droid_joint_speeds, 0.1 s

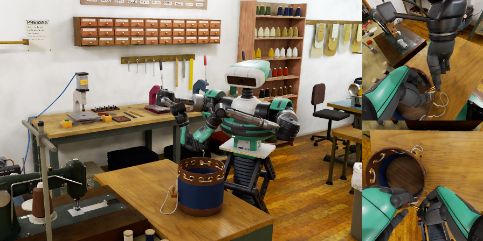R joints 109 45 -98 97 119 -77 107, 450 -49 1101, -40 77 -51, 36 -38 -85, 0, tips 15 38 124, 16 57 125, 6 46 63, -10 43 56, -22 42 51. L joints 94 26 -74 85 97 -80 24, 481 -21 1116, -40 -6 -91, -70 67 26, 8, tips 15 -30 125, 16 -63 126, 6 -44 74, -10 -41 66, -22 -40 59. Torso joints 299. Base. Camera 2010 835 1708, -81 -52 -25, -54 84 2

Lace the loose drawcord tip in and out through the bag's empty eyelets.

[0.00, -0.01, 0.00, 0.00, 0.00, 0.00, 0.01, 1.00, 0.000, 0.000, 0.000, 0.000, 0.000, 0.000, 0.000, 0.000, 0.000, 0.000, 0.000, 0.000, 0.000, 0.000, 0.000, -0.08, 0.07, -0.03, 0.17, -0.06, 0.08, 0.08, 0.91, 0.000, 0.000, 0.000, 0.000, 0.000, 0.000, 0.000, 0.000, 0.000, 0.000, 0.000, 0.000, 0.000, 0.000, 0.000, 0.000, 0.000, 0.000, 0.00]
